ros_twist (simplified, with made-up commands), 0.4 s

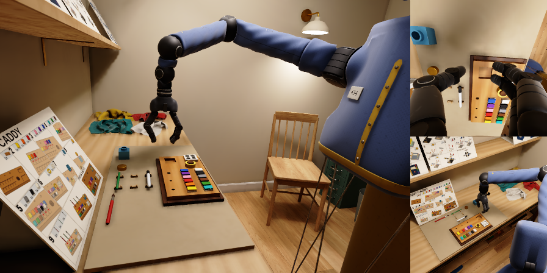R 769 -316 923, 0 0 -100, -99 -15 0, 55, tips 0 -39 176, 15 38 178, -15 38 178. Base. Camera 740 645 1237, -15 -94 -30, -99 13 8

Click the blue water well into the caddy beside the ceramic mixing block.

twist: {linear: {x: 0.266, y: -0.061, z: -0.001}, angular: {x: 0.00, y: 0.02, z: -0.02}}
gripper: {position: 0.057}
thumb: {thumb_x: 0.000, thumb_y: 0.000, thumb_z: 0.000}
index: {index_x: 0.000, index_y: 0.000, index_z: 0.000}
middle: {middle_x: 0.000, middle_y: 0.000, middle_z: 0.000}
cmd_vel: {linear: {x: 0.000, y: 0.000}, angular: {z: 0.000}}
